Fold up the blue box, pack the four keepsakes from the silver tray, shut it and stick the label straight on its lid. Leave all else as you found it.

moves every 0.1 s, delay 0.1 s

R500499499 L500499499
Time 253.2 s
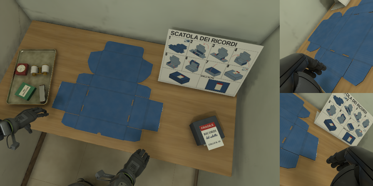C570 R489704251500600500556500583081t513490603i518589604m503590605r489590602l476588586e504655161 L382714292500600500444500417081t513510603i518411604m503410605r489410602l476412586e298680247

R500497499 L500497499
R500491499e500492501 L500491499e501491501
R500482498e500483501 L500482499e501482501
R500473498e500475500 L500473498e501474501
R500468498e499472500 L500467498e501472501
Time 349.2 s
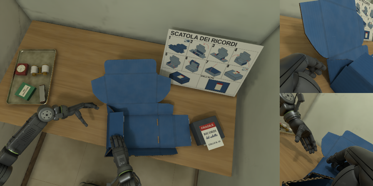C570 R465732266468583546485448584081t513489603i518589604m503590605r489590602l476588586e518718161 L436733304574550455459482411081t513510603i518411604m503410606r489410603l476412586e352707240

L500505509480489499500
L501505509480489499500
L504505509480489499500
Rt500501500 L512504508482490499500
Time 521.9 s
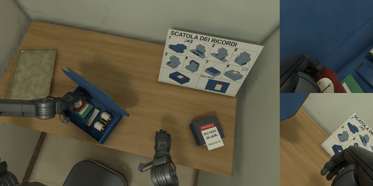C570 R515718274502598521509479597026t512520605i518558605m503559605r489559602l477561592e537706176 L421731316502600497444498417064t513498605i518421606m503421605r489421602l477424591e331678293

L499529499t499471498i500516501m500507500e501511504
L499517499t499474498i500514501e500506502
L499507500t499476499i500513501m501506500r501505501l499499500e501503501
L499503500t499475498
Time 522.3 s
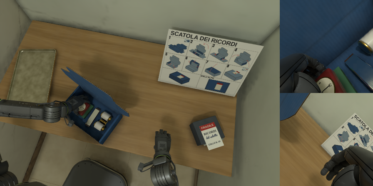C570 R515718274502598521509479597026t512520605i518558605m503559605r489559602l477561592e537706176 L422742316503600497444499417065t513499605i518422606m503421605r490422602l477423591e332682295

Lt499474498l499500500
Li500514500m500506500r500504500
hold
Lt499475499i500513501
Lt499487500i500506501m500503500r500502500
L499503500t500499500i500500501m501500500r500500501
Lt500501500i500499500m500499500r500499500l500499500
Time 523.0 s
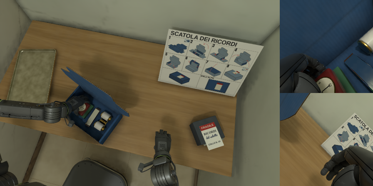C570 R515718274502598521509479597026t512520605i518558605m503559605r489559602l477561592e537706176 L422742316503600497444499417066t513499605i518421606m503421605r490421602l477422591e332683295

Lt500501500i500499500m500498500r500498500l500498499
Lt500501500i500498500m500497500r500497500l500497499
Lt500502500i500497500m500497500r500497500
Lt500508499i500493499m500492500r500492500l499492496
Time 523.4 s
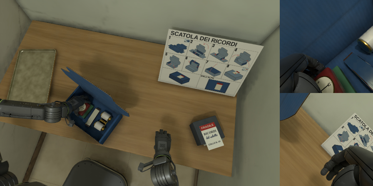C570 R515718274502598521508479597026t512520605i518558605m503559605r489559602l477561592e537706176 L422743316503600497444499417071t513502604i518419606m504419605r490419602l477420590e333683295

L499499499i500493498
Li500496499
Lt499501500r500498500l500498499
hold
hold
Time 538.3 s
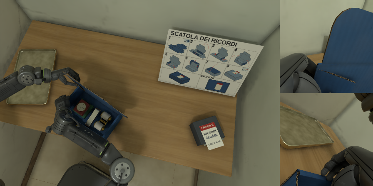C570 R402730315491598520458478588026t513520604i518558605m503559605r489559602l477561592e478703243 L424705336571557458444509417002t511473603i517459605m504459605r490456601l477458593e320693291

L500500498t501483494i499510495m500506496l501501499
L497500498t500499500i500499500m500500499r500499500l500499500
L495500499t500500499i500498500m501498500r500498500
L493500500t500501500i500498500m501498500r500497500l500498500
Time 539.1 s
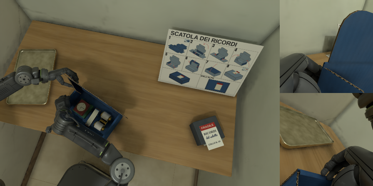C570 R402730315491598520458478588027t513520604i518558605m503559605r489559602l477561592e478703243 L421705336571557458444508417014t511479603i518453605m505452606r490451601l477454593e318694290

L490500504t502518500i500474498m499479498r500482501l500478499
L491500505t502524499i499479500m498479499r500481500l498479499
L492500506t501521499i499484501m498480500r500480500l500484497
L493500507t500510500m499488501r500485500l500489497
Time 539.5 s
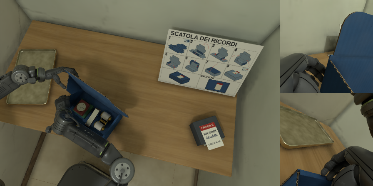C570 R402730315491598520458478588027t513520604i518558605m503559605r489559602l477561592e478703243 L417705337571557458444508417062t513501604i518425604m504428604r490430602l476427592e316694290

L493499509r500492500l501495498
Rm501502503 L494499510t500497501
L494499512t500496501
L493499515t500496500
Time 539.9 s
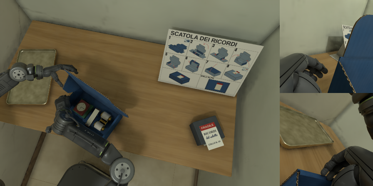C570 R402730315491598520458478588027t513520604i518558605m503559605r489559602l477561592e478703243 L415705341571557458444508417075t513506604i517419605m503419605r490419602l477419590e316695290

L494499514t500496500
L496500509
hold
hold
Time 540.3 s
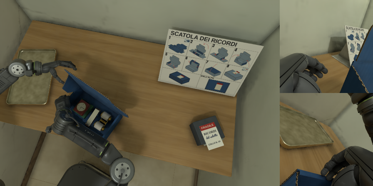C570 R402730315491598520458478588027t513520604i518558605m504559605r489559602l477561592e478703243 L413705345571557458444508417070t513502604i517419605m503419605r490419602l477419589e318696291

hold
R502489492498501501500t500495500i500506500m500509502r500505500l500506500 L484502486505505503500t500493500i500506500m500506500r500505500l500505502
R506475483498503502500t500489500i500512500m500515501r500511500l500509500 L468504472509510506500t500488500i500511500m500511500r500511500l500510502
R519470471498508504500t500484500i500516500m500521499r500513501l500513500 L455506461512514509500t500487500i500512500m500512500r500511500l500511502
R534475460497512506500t500483500i500517500m500516498r500515500l500513498 L452505456513515510500t500488500i500512500m500512500r500511500l500511500e462497472
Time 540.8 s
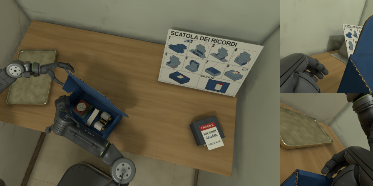C570 R403728314490598519459479589037t513515605i518564605m504567607r489564602l477566592e479702243 L409707342567561458440510420059t513496604i517425605m504425605r490424602l477424591e314696288

R547484455497515508500m500508499r500512500l500509498e547497470 L453506456514515510500t500489500i500512500m500512500r500512500l500511500
R552489454496516509500t500493500m500502499l500506498e551489462 L456507458514515510500t500496500i500502500m500501500r500506500l500504500
R552491454496517509500e550485458 L467507460514515510500t501485497i500507499m500503499r500506500l500504500
R552492453496517509500e547481453 L482507462515514510500t500499500i500503500m500503500
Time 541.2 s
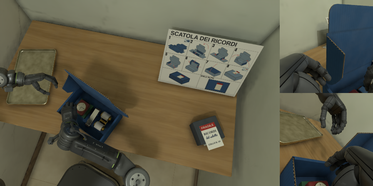C570 R416721300485597519475478594070t513499605i518580605m504581606r489580602l477579590e494700234 L392709327552575459427515433033t513483604i517438605m504438605r490438602l477437592e301695278

R553491454496517509500e544486449 L502505464517513509500t500497500m500503500
R555492456496516510500e541492444 L519504466518512507500t501486496i500510498m500506499
R557493462497516513500 L529504468519512506500t499500500i500501500m500501500
R559494468497516515500 L533504470519511506500t499504501i500498500m500501500
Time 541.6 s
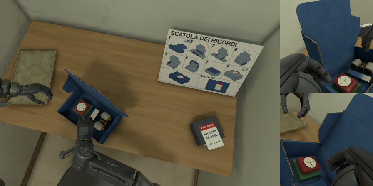C570 R434718285478596519497480598071t513498605i518581605m504581605r489581602l477580590e510695217 L389712315538587468416518449022t513476603i517443605m504440605r490441602l477439592e296696273

R560495476498515518500 L534504470519511506500m500499501
R560495483499513519500 L535504470519511506500t500505501
R560497488500512520500 L536505469519511505500
R559497491501512520500 L538505469518511505500
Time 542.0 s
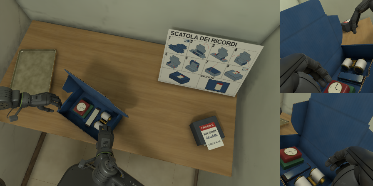C570 R454716276463590522518484597071t513498605i518581605m504581605r489581602l477580590e521699194 L401714306528595485409521465025t512479604i517441605m504441605r490441602l477439592e300694278

R559498492501513520500 L543507469516512504500
R557498495501513520500 L549508470512512503500
R556499505501512520500 L555510472508513502500
R552501519502512519500 L558510474504512500500e556494529
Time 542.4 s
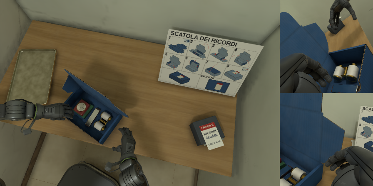C570 R474714274446579530536490593071t513498605i518581605m504581605r489581602l477580590e524703175 L415716296521598501404521482026t513480604i517441605m504441605r490441602l477439592e311692286

R543502537503511516500 L559510476501512500500e558495526
R534504550503510513500 L558511476500512499500e559496521
R526505558503509511500 L555512477500511499500e558499516
R522505560503509510500 L550514479500510499500
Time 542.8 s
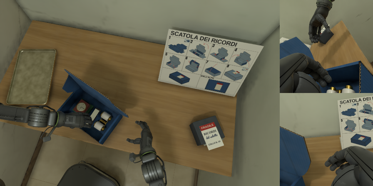C570 R489715285435565539548497587071t513498605i518581605m504581605r489581602l477580590e523705176 L436720288520598501402520497026t513480604i517441605m504441605r490441602l477439592e330690295

R514503557502507507500 L536518485500507499500
R505501551 L520523491
R489499539501502501500 L507523497
R476499528 L501519500
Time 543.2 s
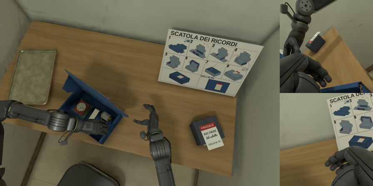C570 R496716305432558545555501583071t513498605i518581605m504581605r489581602l477580590e521709192 L450726282520598499402520507026t513480604i517441605m504441605r490441602l477439592e345692299

R477498515 L499511500
L499505499
hold
hold
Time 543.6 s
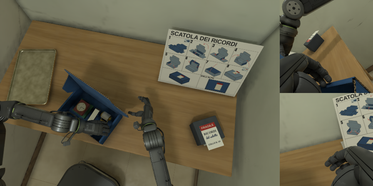C570 R490716312432557546556500583071t513498605i518581605m504581605r489581602l477580590e518709200 L451730282521598499403521507027t513480604i517441605m503440605r490441602l477439592e345694299

L499503499499501501500m500501501
hold
hold
hold
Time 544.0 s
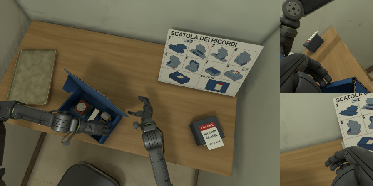C570 R489716312432557546556500583071t513498605i518581605m504581605r489581602l477580590e518709200 L451730282522598499403522507027t513480604i517441605m503441605r490441602l477439592e345694299

hold
hold
R498499499
hold
Lm501501502
R499499499
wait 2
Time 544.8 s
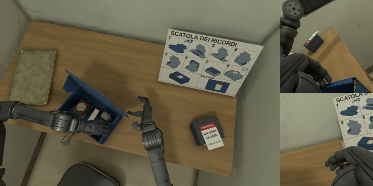C570 R489716312432557546556500583071t513498605i518581605m504581605r489581602l477580590e518709200 L451730282522598499403522507026t513480604i517441605m503441605r490441602l477439592e345694299

R495496493505500497500e503497492
R491493487509500493500
R486492480512500491500
R484494478512500492500
R483496479509500494500
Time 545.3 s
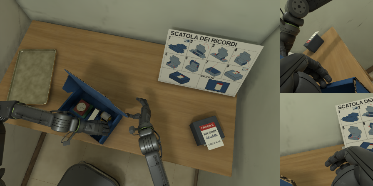C570 R487714309436558551556489582071t513498605i518581605m504581605r489581602l477580590e520709196 L451730282522598499403522507026t513480604i517441605m503441606r490441602l477439592e345694299

R482497482506499497500
R482498486502499499500t501497499
R481499490499499501500t502495499 Lm500500501
R481498495496500503500t503493499
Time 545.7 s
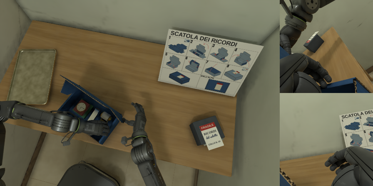C570 R482713303439556556555479581066t510503605i518581605m504581605r489581602l477580590e521711190 L451730282522598499403522507026t513480604i517441605m504442605r490441602l477439592e345694299

R481496500495500504500t504492499 Lm500499501
R481494504493500505500t505492499
R483493506493500505500t505492499
R488494505t506493499
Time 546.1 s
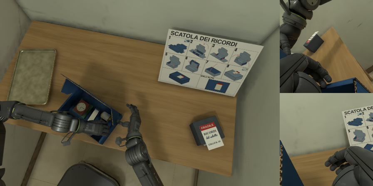C570 R476712302437557553556486582069t510500604i518581605m504581605r489581602l477580590e520711193 L451730282522598499403522508026t513480604i517441605m503442605r490441602l477439592e345694299

Lm500499501
R497498501t506497499 Lm500499501
Rt505498500
Rt505499500 Lm500498501
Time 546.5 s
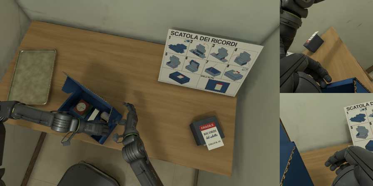C570 R473711303435557550556491582074t512495604i518581605m504581605r489581602l477580590e519710196 L451730282522598499403522508026t513480604i517441605m503442605r490441602l477439592e345694299

Rt504500500
Rt503501500 Lm500498502
hold
Rt502501501
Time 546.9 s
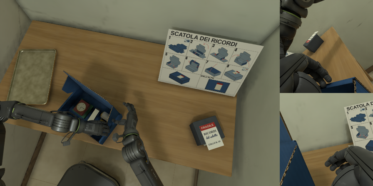C570 R473711303435557550556491583073t514495604i518581605m504581605r489581602l477580590e519710196 L451730282522598499403522508026t513480604i517441605m503441605r490441602l477439592e345694299

R496499501499500501500t500508501i500495500m500495500r500496500l500495502
R491497504497500502500t499508501
R486495506497500502500t499506500i500495500m500495500r500496500l500495502
R483494508t500505500i500495500m500495500r500496500l500495501
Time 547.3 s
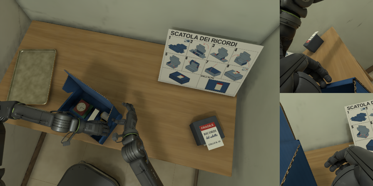C570 R472711303434557549556492583065t513499604i518577605m504578605r489578602l477577591e519710197 L451730282522598499403522508026t513480604i517441605m503441605r490441602l477439592e345694299

R482493508t501505500i500495500m500495500r500496500l500495500
R484493509t502505500i500495500m500495500r500496500
R486493509t503505500i500495500m500495500r500495500l500497499
R489494510t503505500i500495500m500495500r500495500l500496500
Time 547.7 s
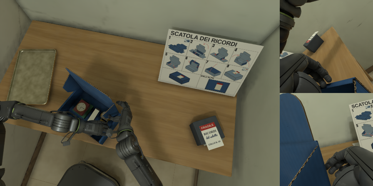C570 R466709306434557548555494583055t510505604i518571605m504572605r489573602l477570592e517709202 L451730282522598499403522508026t513480604i517441605m503441605r490441602l477439592e345694299

R491494510t503506500i500495500m500495500r500495500l500495500e495493513 Lm501498502
R492494509501500499500t503501500i500495500m500495500r500495500l500494500e495494512
R494494506i500495500m500495500r500495500l500495500
R495496503502501499500i500495500m500495500r500495500l500495500
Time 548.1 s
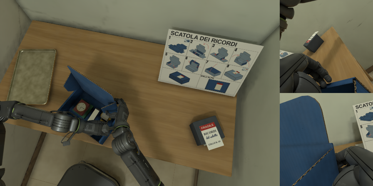C570 R463707309434557548555494583044t510509604i518565605m504566605r489567602l477565592e515707207 L451730282522598499403522508026t513480604i517441605m504441605r490441602l477439592e345694299

R496497501502501499500t502500501i500495500m500495500r500495500l500495500 Lm500498502
R497498501i500495500m500495500r500494500l500495500
R498499502500500500500i500495500m500495500r500494500l500495500
R501499504497500502500i500497500m500495500r500494500l500495500 L499504500
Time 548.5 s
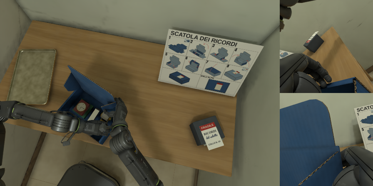C570 R462706310435557550556492583041t510506604i518559605m504559605r489561602l477558592e515707208 L451730282522598499403522507026t513480604i517441605m504441605r490441602l477439592e345694299

R503499506494500504500t502501500i500501500m500495500r500494500l500495500
R505499508492500506500m500495500r500494500l500495500
R505499507493500505500m500498500r500494500l500495500
Rt503511500i500494499r500497500l500499500
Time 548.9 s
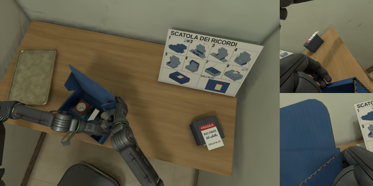C570 R463705312433557546556498583039t510505604i518558605m504554605r489553602l477552592e514706210 L451730282522598499403522508026t513480604i517441605m504441605r490441602l477439592e345694299

R501501501t502511500m500500499l500501500
R500503500t502512500i500493499m500499499r500497499l500501500
R500505500t502512499i500494499m500496499l500497500
R500506500t501512499i500493499m500495500l500496500 Lm499498501
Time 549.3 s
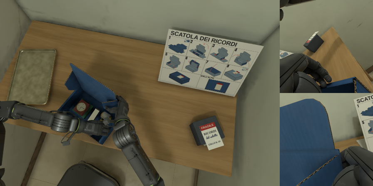C570 R463706313431557544556503583030t512511605i518553605m504553605r489551603l477552592e513706211 L451730282522598499403522508026t513480604i517441605m504441605r490441602l477439592e345694299

R500506500t500512498i500492498m500494499r501497499l500495500
Rt500512498i499492498m500494499r501497499l500496500
Rt499512498i499491498m500493499r500499500l500496500
Rt499511498i499492498m500494499l500497500
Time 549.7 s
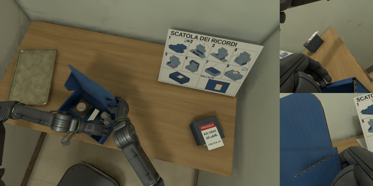C570 R463707313431557544556503583015t513520604i518547604m504547604r490547602l477546592e513707211 L451730282522598498403522508027t513480604i517441605m503441605r490441602l477439592e345694299

R500500499t499512497i500491498m500494498l500496500
Rt500512496i500491497m500493498r500499500l500496500 Lm500498502
Rt500513496i499491497m500493498
Rt500515496i499490497m500493498r500498499l501498499 L498496499500499501500t500506500i500494500m500492501r500494500l500495500
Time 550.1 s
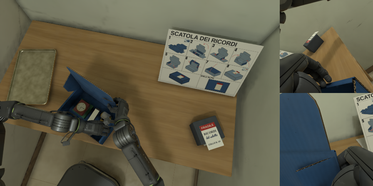C570 R463708313431557544556503583004t512525603i518542604m504542604r489547602l476542592e513707211 L451730282522598498403522508027t513480604i517441605m503441605r490441602l477439592e345694299

R500501499t501517495i499490497m501493498l501498499 L493479495500498500500t500511500i500489500m500485501r500489500l500489500
R500503499t501520493i499489496m501492497 L488465497500496497500t500513500i500487500m500481500r500489500l500488500
R499503499499500500500t501523492i498488495m501491497 L483460506501491492500m500492499r500491500
R499504499t501524491i497488494m500491496 L480466518502487488500i500496500m500500499
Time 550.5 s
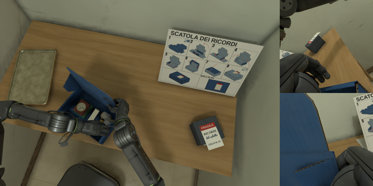C570 R464708313431557544556503583003t513524604i519539605m504540605r489545601l477540591e513707210 L449725281523597499403523506047t513489604i517431605m503427606r490432603l477429592e343692299

Rt501526490i497488494m501491495 L480472526502484485500l500499500
Rt501527490i498487494 L480477529502484484500
Rt501528489m499491495r500499500 L481479529502484484500e466506490
Rt501529488i498486493m500490494 L481480529502484484500
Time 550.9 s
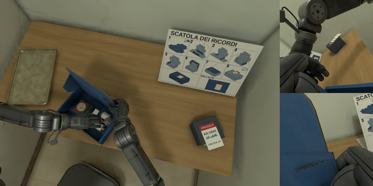C570 R463708313431557544556503583003t513524604i517539604m504539605r489545601l477540591e513707210 L443714289538592506408538490054t513494604i517427605m503427605r490427603l477425592e331692296

Rt501530487 L482479529502484484500
Rt501531486i498486492r501499500 L482479529502484484500
Rt502532485i498485492m500489493r501498500 L482479529502483485500
R499503500 L485475530502483485500
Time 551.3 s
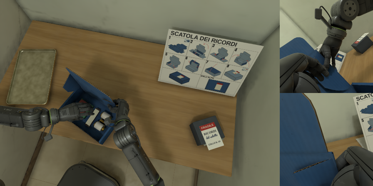C570 R463708313431557544556503583003t513524604i518539604m504539605r490544601l477540591e513707210 L437706300552583517420555475054t513494604i517427605m503427605r490427603l477425592e321695292

Rt502533484i498484491m501488493 L489468532502484485500
Rt502534483i498482490m501487492r500498499 L497460532502486486500
L508453529502490490500
L518448525502494494500e527480511
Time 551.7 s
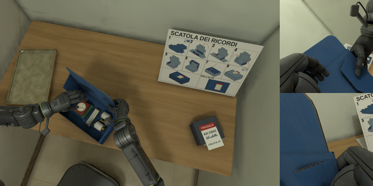C570 R463708313431557544556503583002t512525604i517539604m503539605r490542601l477540592e513707210 L432696311562573530437568462054t513494604i517427605m503427605r490427603l477425592e317697290

L526445521501497497500
L530447522
L534452526
L536463533
